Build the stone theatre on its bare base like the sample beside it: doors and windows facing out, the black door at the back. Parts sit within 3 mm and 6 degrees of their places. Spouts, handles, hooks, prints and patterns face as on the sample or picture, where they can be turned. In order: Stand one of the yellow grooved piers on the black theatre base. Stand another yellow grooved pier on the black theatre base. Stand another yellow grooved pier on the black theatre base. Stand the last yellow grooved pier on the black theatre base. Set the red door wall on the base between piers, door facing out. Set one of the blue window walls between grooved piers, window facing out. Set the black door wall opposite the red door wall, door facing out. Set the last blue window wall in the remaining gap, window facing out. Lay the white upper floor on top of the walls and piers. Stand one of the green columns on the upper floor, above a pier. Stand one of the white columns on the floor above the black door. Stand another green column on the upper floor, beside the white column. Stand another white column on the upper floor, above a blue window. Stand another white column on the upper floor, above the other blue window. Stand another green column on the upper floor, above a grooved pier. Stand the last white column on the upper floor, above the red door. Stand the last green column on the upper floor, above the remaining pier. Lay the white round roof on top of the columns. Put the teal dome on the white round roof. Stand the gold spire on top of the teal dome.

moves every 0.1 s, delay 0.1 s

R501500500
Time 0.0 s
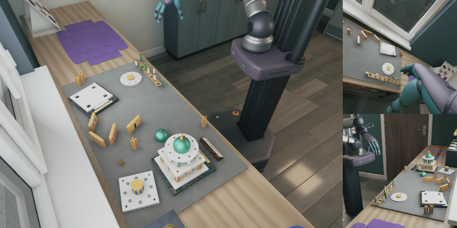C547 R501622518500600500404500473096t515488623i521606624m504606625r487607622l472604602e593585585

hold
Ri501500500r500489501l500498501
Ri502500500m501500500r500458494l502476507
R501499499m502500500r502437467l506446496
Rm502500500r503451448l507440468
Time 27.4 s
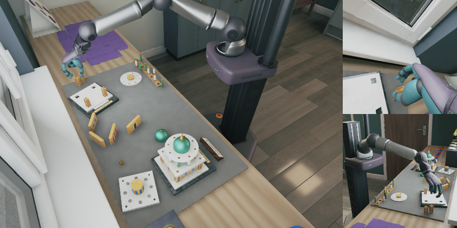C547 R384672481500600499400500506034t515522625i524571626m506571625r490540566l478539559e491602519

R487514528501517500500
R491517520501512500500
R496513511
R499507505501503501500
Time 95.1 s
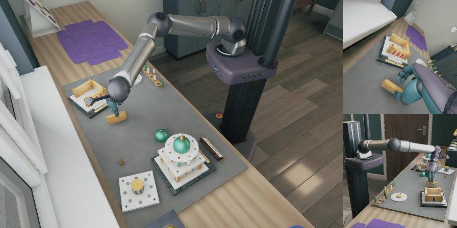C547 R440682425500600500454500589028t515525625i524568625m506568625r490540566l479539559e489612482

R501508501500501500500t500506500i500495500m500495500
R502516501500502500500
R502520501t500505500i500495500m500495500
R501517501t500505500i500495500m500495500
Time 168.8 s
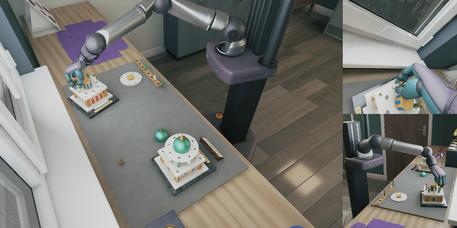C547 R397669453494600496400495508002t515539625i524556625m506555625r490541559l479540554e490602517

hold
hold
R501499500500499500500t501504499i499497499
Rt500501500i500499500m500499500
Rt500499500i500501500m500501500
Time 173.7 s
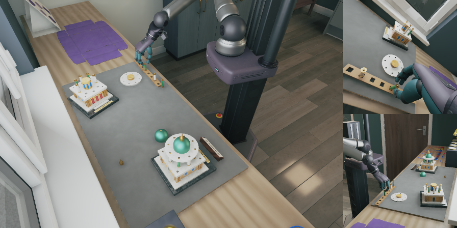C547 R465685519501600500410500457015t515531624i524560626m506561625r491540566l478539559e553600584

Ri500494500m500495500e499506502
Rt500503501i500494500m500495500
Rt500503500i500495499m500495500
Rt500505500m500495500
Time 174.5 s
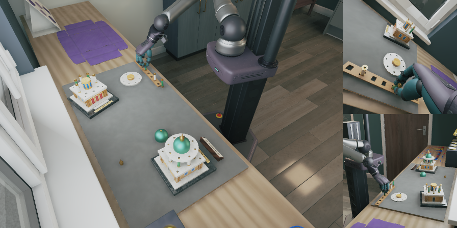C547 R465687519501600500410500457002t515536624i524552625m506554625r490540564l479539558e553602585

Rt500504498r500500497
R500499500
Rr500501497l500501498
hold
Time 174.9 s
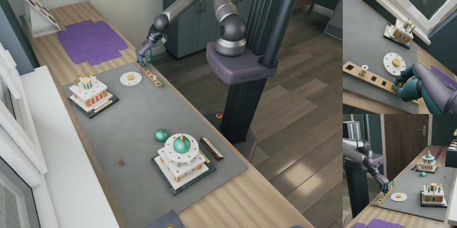C547 R465687519501600500410500457002t515536624i524551625m506554625r490540561l479539555e553602585

R501494499
R501485499
R496475495500497501500
R488467486499493501500
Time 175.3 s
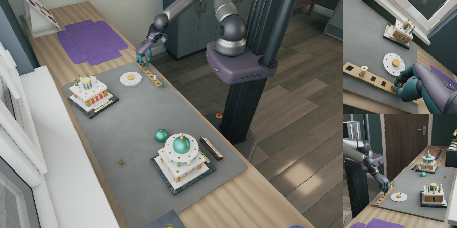C547 R465683519500600500410500456002t515536624i524551625m506553625r490541560l479540554e554600584

R478467474499489500500e477501494
R469470463499484500500e461510492
R463475456500481500500e450517489
R460479453499480500500e444520484
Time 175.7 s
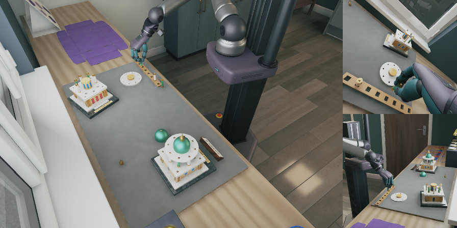C547 R456673509500600499418500442002t515536624i524551625m506553625r490541560l479540554e543601581

R459481452499480500500e442522479
R459482451499479500500e441523474
R459482451499479500500e442522469
R460482451499479501500e444519464
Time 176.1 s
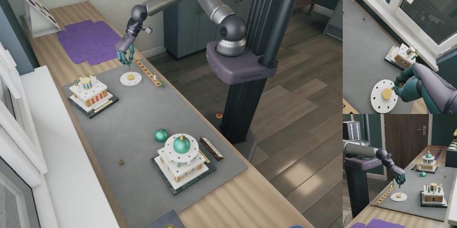C547 R443667494501600499432500427002t515536624i524551625m506553625r490541560l479540554e524609573

R460483452499479501500e446518459
R460483452499479501500e448515453
R459484452499479501500e449514446
R459485451499479501500e451514439
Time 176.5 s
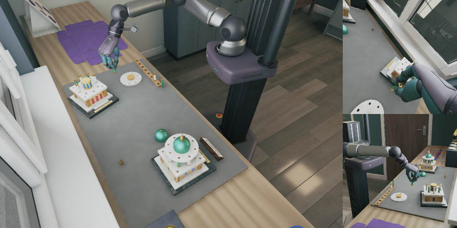C547 R429662478501600498452499412002t515536624i524551625m506553625r490541560l479540554e506614558

R463492455499481501500e457514439
R470502463500484501500e466514445
R480510475500489501500
R489512487
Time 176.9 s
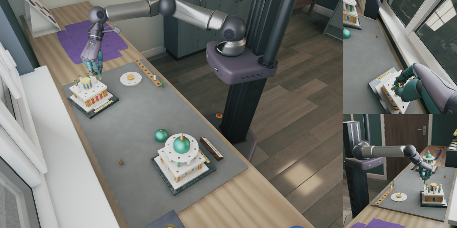C547 R417660464501600497472498404002t515536624i524551625m506553625r490541560l479540554e493619540

R496510495
hold
Rt499505499m500497498r500501499
hold
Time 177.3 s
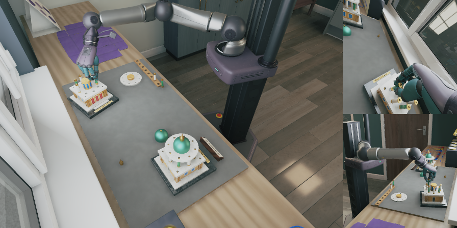C547 R415663462501600497475498403001t515536624i524551625m506553625r490541560l479540554e492620538

hold
hold
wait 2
R502499501
hold
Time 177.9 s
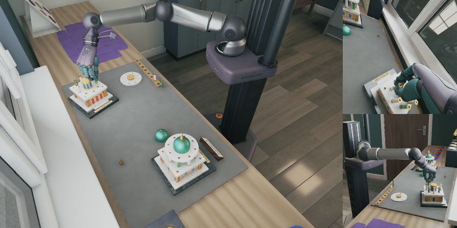C547 R415664462501600497475498403001t514536624i524551625m506553625r490542559l479540554e492620538

hold
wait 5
R501500500500500499500
R501503500
R501505500499500498500
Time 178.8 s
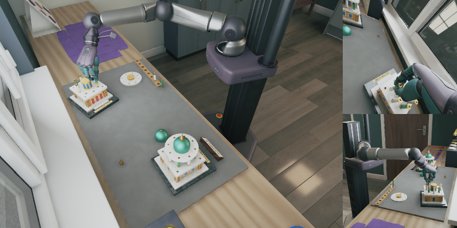C547 R415664462501600497475498403001t514536624i524551625m506553625r490542559l479540554e492620538

R501506500
R501507500
R501507500
R501507500
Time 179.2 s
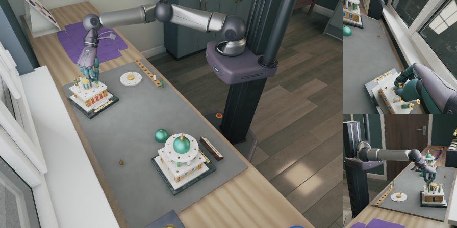C547 R415666462503600496475497403001t514536624i524551625m506553625r490542559l479540554e492622538

R501506500
R501505500
R501503500
hold
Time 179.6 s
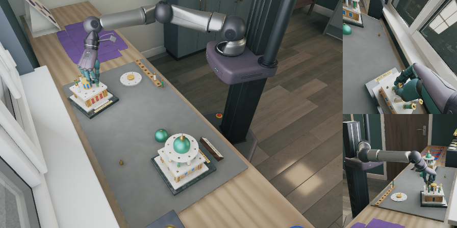C547 R415668462503600496475497403001t514536624i524551625m506553625r490542559l479540554e492623538

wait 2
Rt500503499m500498499
R501500500500499500500t500501500i500499500m500499500
Rt500498500i500502500m500502500
Rt500496500i500504500m500504500
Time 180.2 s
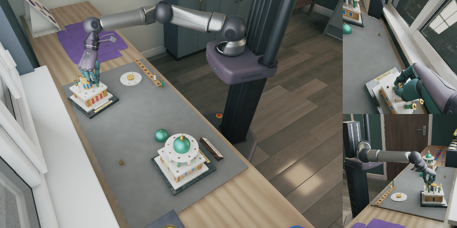C547 R415669462503600496476497403002t514535624i524551625m506554625r490542559l479540554e492623537

R501500500500499500500t500493500i501509500m500508500r500500501l500500501
R501497501t500491500i500515500m500511500r500499503l500499502
R501484500500500500500t501496500i500511500r500498503l500499504
R503471502500502500500i499506500r500498503l501499504e500488500
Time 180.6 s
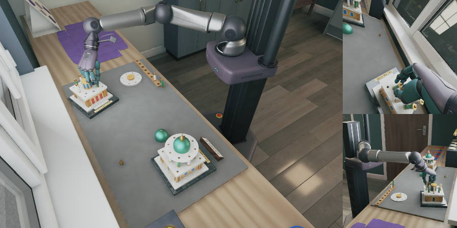C547 R415668462503600496477497403021t514527624i524563625m506564625r490541561l478540556e492622537

R515467507500504500500r500499503l501500502
R529473515501505500500l500500502
R544487523501507500500r500500502l500500501
R553498528501508500500e537490556
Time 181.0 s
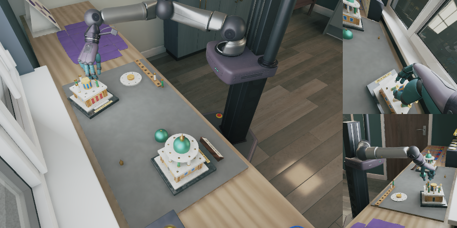C547 R420659465503600497472498404024t515528624i524566625m506566625r490540564l478539559e497617546

R558507530501509500500r500501501e542494557
R559511530501509500500
R559512530501509500500
R559512530501509500500e550491544
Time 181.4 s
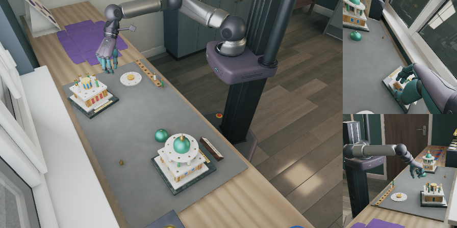C547 R441662476502600498461499408024t515528624i524566625m506566625r490540566l479539559e512614565

R559512530501508500500
R559513530501508500500
R559514530501509500500e558491533
R558515530501509500500
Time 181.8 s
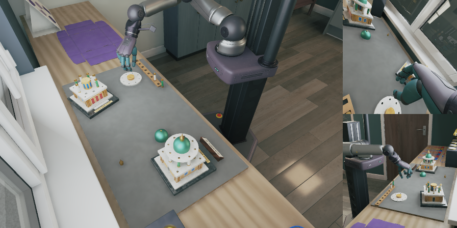C547 R458665485501600499453500412024t515528624i524566625m506566625r490540566l479539559e530610578

R555520527500508500500
R549526524501507500500e552498520
R536530517501505500500e537503514
R523529511e521507508
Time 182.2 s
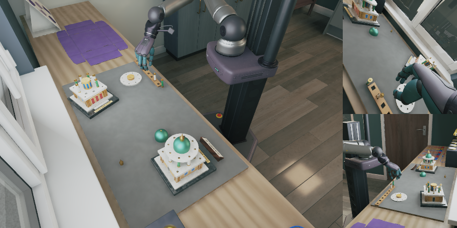C547 R476673495500600500445500417024t515528624i524566625m506566625r490540566l479539559e548609585

R511520505
R504510502500501500500
R502503500
hold
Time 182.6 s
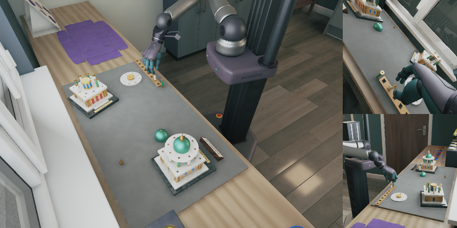C547 R480679497500600500443500418024t515528624i524566625m506566625r490540566l479539559e550611586

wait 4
R500500499
hold
hold
R500500499
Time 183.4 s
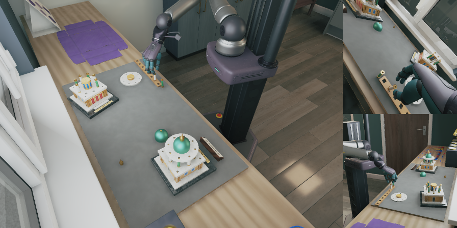C547 R480679497500600500443500418024t515528624i524566625m506566625r490540566l479539559e550610586

hold
hold
R500509500t500504500i500496500m501496500
R500517500
R500521499t500504500i500495500m500496500
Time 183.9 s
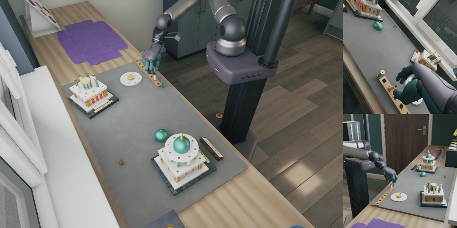C547 R480682497500600500443500418018t515530624i524564625m507563625r490540566l479539559e549611586

R501518499t500503500i500495500m500496500
R501512500t500503500i500495500m500496500
R501506500t500503500i500495500m500496500e499506501
Rt500504500i500495500m500496500
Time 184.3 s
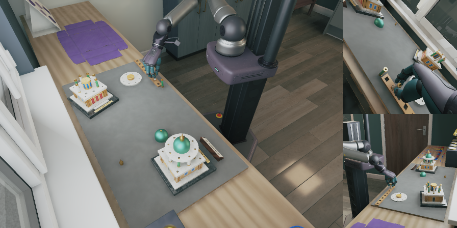C547 R480687496500600500443500418008t515534624i524557625m506558625r490540566l479539559e548613586

Ri500495500m500496500
Rt500504500i500495500m500496500
Rt500499500i500495500m500496500
Rt500503499i499498499m500499500
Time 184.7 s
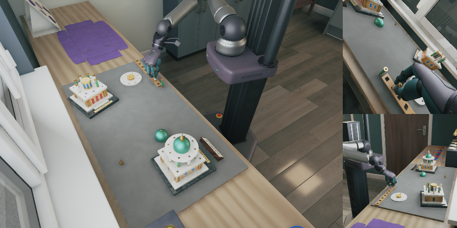C547 R480687496500600500443500418003t515535625i524553626m507555625r490540566l479539559e548614586

Rt500507498i499498499m500499499r500500497l500501498
Ri499499498l501500497
Ri500499499m500498499r500500497l501500497
Rr500501498l500500498
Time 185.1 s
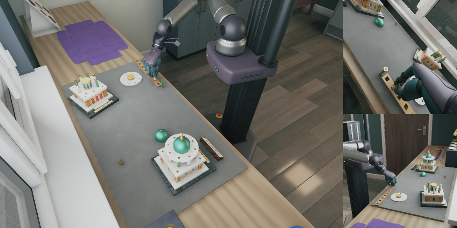C547 R480687496500600500443500418002t515537624i524552626m507556625r490540563l479539557e548614586

Rm499496499r500501498
R501494500t501505499l500501499
R501485500
R495475494500501500500
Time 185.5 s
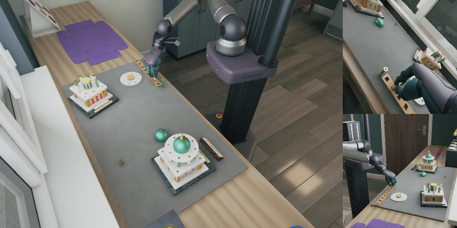C547 R480685497500600500443500418001t515537624i524552626m506555626r490541561l479540555e549613586

R486467483500503500500
R475466471501506500500e465473481
R465470460501509500500t500506498e451469471
R459475453502511500500r500500499l500500499e443469463
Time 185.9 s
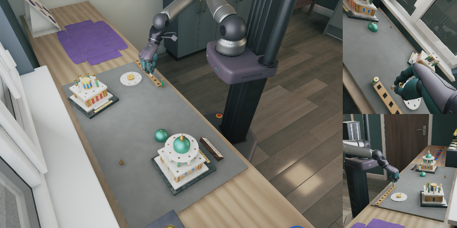C547 R473675489501600501439501421001t516537624i524552626m506555626r490541561l479540555e539605581

R455479450501512500500m500496498e442470456
R453481451502513501500e445475454
R450482454501513501500i499497499
R447482459501513501500
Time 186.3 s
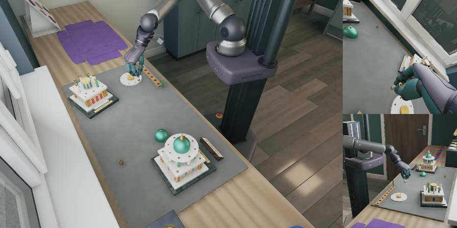C547 R457669473501600503428503431001t516537624i524552626m506555626r490541560l478540554e520596566

R444482463501513501500r499501499e458490452
R442482468502513501500e462495453
R440482472502512502500e464500453
R438483476502512502500e467503453
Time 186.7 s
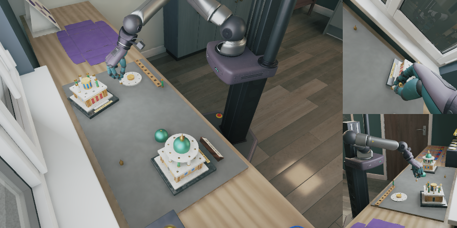C547 R437663461501600504418503442001t516537624i524552625m506555626r490542559l478540554e507594549

R436485478502512502500e469507451
R441492481501512501500e471511453
R450502485501510501500e476515460
R465510490501507501500
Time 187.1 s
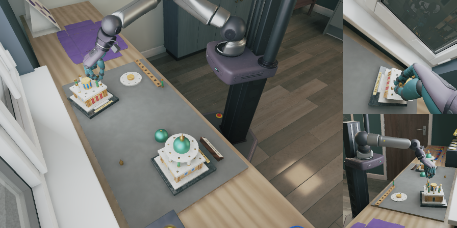C547 R417660454501600505411504454001t516537624i524552625m506555625r490542559l478540554e497597534

R481513496
R493510499
R499505501
hold
